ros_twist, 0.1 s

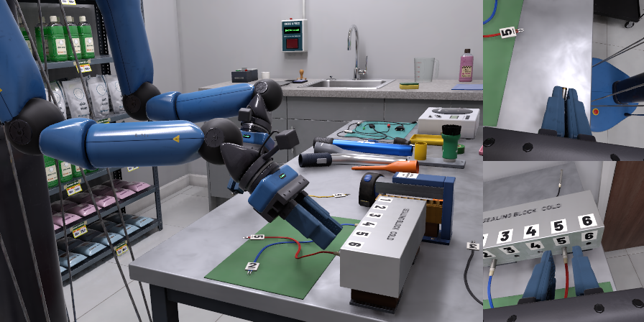R 678 -119 80, 81 -5 -59, -6 -100 -1, 26. L 416 120 58, -10 -59 -80, -99 13 4, 7. Base. Camera 855 -806 382, -40 88 -25, 91 41 -4

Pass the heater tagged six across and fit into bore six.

right_twist: {linear: {x: -0.100, y: -0.006, z: 0.077}, angular: {x: 0.13, y: 0.00, z: -0.29}}
right_gripper: {position: 0.026}
left_twist: {linear: {x: 0.142, y: -0.098, z: 0.061}, angular: {x: -0.28, y: 0.47, z: 0.47}}
left_gripper: {position: 0.000}
cmd_vel: {linear: {x: 0.000, y: 0.000}, angular: {z: 0.00}}
